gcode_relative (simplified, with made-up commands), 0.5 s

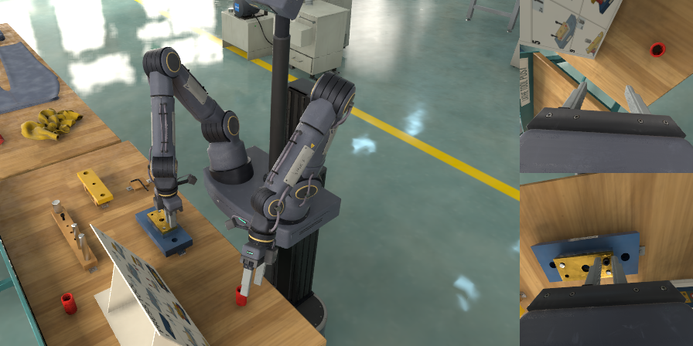R 364 -88 74, 0 -1 -100, 11 99 0, 18. L 398 364 181, 38 18 -91, -84 -33 -42, 70. Base. Camera 911 948 1087, -55 -60 -58, -75 66 2

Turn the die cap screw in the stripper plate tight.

T1 G91 G1 X0.3 Y-0.3 Z0.0 A0.1 B0.3 C59.0 S18.2
